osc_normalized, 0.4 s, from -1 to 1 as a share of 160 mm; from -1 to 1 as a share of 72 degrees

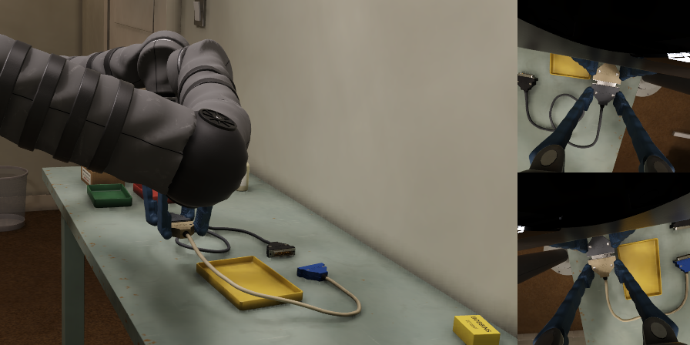R 498 0 97, 0 17 -98, 100 -3 -1, 42. L 500 60 98, 0 -18 -98, -100 2 0, 42. Camera 68 -1027 460, 47 85 -24, 88 -47 6

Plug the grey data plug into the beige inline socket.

[-0.005, -0.085, 0.008, -0.030, -0.005, 0.004, 0.49, -0.001, 0.086, 0.009, 0.025, 0.001, -0.001, 0.48]
